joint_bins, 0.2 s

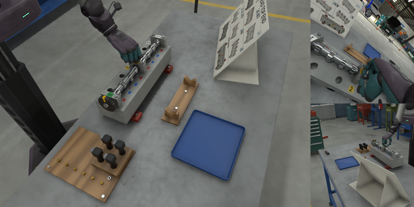R joints -44 54 -13 113 42 -22 -2, 485 208 1003, 3 -1 -100, 100 -4 3, 3, tips 18 33 106, 18 60 108, 6 43 74, -10 40 66, -21 40 59. Torso joints 923. Base. Camera 909 -358 1568, -33 56 -76, 89 45 -5

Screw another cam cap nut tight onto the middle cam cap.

128 129 128 128 126 127 129 1 128 129 128 128 127 129 128 128 128 128 128 128 128 128 128 128 128 128 128
